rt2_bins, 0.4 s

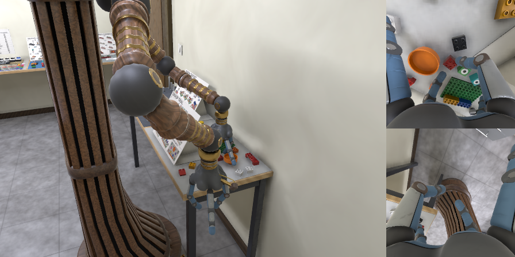R 256 -480 119, 0 0 -100, -95 33 0, 41, tips 0 -31 179, 146 0 157, 0 30 179, -145 0 159. L 529 -56 45, 0 0 -100, -100 -4 0, 41, tips 0 30 179, 146 0 158, 0 -31 179, -146 0 157. Base. Camera -112 -1227 864, 34 82 -45, 92 -38 0

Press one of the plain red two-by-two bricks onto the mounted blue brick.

0 128 128 128 128 128 128 201 128 128 128 128 128 128 128 128 128 128 128 128 127 128 112 128 128 129 216 128 123 128 128 128 128 128 132 128 128 128 128 128 128 128
